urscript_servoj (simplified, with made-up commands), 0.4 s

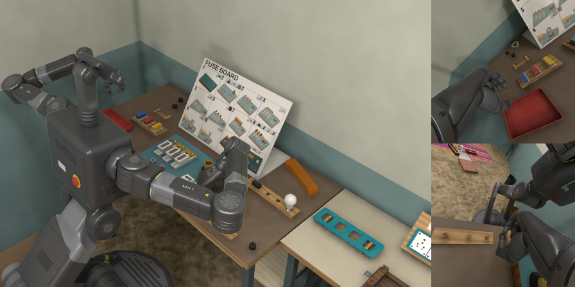R joints 85 72 -82 116 121 -102 -107, 290 -299 80, 0 0 -100, -91 42 0, 8, tips 18 31 107, 18 62 108, 6 45 63, -10 43 56, -22 42 51. L joints 126 102 -100 130 80 -76 29, 360 407 175, 0 0 -100, -100 0 0, 28, tips 15 -25 124, 24 -68 125, 6 -68 126, -10 -40 66, -22 -39 59. Torso joints 224. Base. Camera -507 -1193 1272, 53 58 -62, 74 -67 1
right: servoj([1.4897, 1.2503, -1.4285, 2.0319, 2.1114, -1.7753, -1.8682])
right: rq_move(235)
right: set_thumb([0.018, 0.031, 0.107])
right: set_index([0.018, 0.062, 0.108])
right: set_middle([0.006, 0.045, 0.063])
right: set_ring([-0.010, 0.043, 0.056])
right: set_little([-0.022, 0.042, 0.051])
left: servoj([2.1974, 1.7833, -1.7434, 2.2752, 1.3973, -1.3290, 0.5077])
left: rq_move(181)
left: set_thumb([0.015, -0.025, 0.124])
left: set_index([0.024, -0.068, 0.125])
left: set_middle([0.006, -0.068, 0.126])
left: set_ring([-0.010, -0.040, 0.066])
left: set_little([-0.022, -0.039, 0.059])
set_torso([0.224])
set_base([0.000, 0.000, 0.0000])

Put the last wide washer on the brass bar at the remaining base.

right: servoj([1.5584, 1.0303, -1.4468, 1.9450, 2.1658, -1.6709, -1.6330])
right: rq_move(255)
right: set_thumb([0.018, 0.034, 0.105])
right: set_index([0.019, 0.056, 0.106])
right: set_middle([0.007, 0.045, 0.064])
right: set_little([-0.021, 0.042, 0.051])
left: servoj([2.2005, 1.7833, -1.7387, 2.2752, 1.4015, -1.3336, 0.5068])
left: rq_move(182)
left: set_little([-0.021, -0.039, 0.059])
set_torso([0.222])
